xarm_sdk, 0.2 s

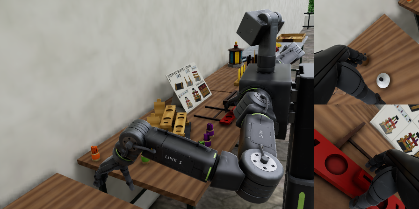R 262 -525 38, 0 0 -100, 98 -18 0, 69, tips 13 0 105, 17 82 106, 3 81 105, -10 82 102, -24 82 89. L 400 549 251, 0 0 -100, -100 0 0, 81, tips 13 10 103, 18 -89 104, 3 -90 105, -11 -90 102, -24 -88 86. Base. Camera -9 1044 728, 43 -83 -36, -90 -42 -9
right.set_servo_cartesian([261.5, -525.4, 37.9, 179.9, -0.1, 79.9])
right.set_gripper_position(730)
right.move_thumb(13.1, -0.5, 104.8)
right.move_index(17.5, 82.0, 105.7)
right.move_middle(3.4, 80.7, 105.3)
right.move_ring(-10.4, 82.0, 102.4)
right.move_little(-23.8, 81.6, 89.1)
left.set_servo_cartesian([399.7, 549.4, 251.1, 179.9, 0.0, -90.0])
left.set_gripper_position(850)
left.move_thumb(12.7, 10.3, 103.3)
left.move_index(17.7, -89.0, 104.3)
left.move_middle(3.3, -89.5, 105.2)
left.move_ring(-10.5, -90.1, 102.1)
left.move_little(-23.6, -87.9, 85.7)
base.move(0.0, 0.0, 0.0)

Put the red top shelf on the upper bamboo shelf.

right.set_servo_cartesian([262.2, -525.1, 26.9, 180.0, -0.1, 79.9])
right.set_gripper_position(661)
right.move_thumb(13.1, 3.4, 104.7)
right.move_index(17.5, 79.0, 105.8)
right.move_middle(3.4, 75.7, 105.3)
right.move_ring(-10.4, 78.0, 102.4)
right.move_little(-22.8, 79.0, 89.9)
left.set_servo_cartesian([399.7, 549.2, 251.1, 179.9, 0.1, -90.0])
